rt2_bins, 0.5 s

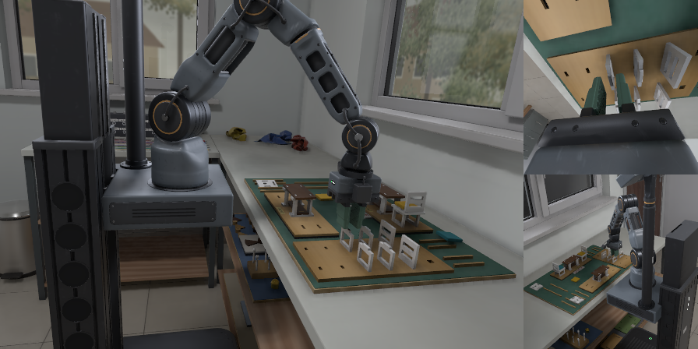R 415 -225 82, 0 0 -100, 100 0 0, 20. Base. Camera 49 -905 372, 23 94 -26, 97 -22 6

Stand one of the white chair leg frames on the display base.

0 128 129 102 128 128 128 255 128 128 128
